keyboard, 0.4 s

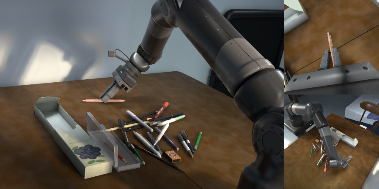R -65 544 1250, -61 77 -18, -27 1 96, 13. Camera 1310, 5 38 92, 99 -12 0

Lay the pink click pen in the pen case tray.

> x6
